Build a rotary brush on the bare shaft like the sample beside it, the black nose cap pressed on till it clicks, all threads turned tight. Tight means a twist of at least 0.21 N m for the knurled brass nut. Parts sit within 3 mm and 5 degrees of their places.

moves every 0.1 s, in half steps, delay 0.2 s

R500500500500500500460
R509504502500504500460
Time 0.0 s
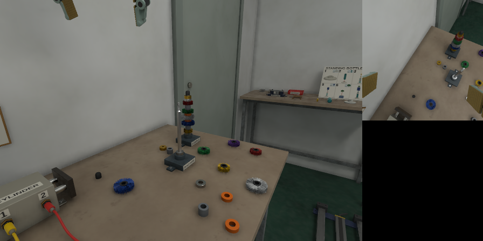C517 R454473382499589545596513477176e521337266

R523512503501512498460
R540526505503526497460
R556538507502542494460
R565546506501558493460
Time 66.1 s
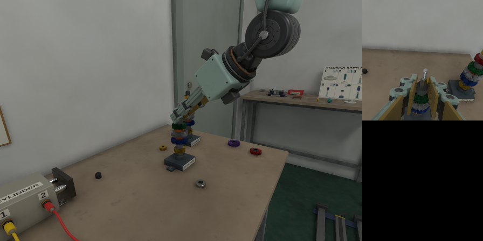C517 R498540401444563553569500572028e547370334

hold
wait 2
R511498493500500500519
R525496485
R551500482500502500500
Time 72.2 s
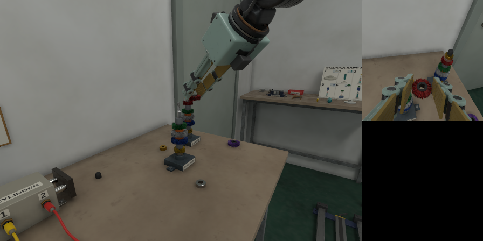C517 R508520402459566563584499555042e546352310

R481504498
hold
hold
hold
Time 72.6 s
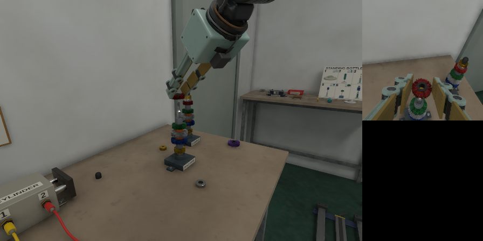C517 R498519401458566563583500556042e540352309

R503510500
R503520500500498500500
R500528500
R500532500500496500500
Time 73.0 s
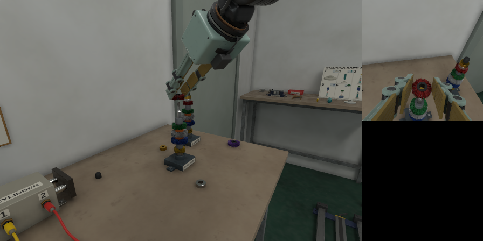C517 R498520400458566562583500556042e540352310

R500532500
R500532500
R500534500
R500534500
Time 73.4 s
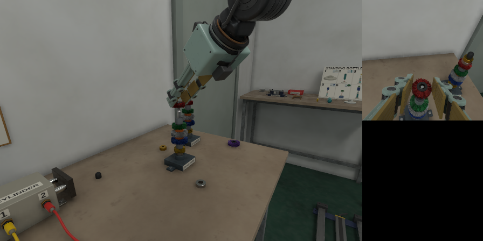C517 R498525400456566562582500558042e540357317

R497530500
R499522502
R499514502
hold
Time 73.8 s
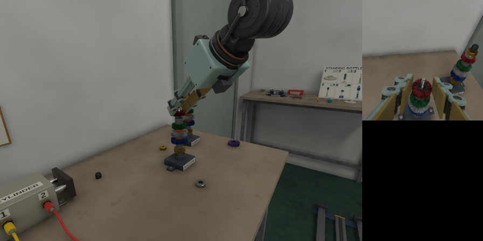C517 R498533400456565562582500558042e539362325

hold
hold
R499502502500500500518
hold
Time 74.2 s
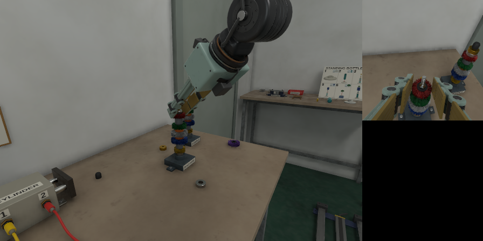C517 R498534400456565562582500558042e539363326

hold
hold
hold
hold
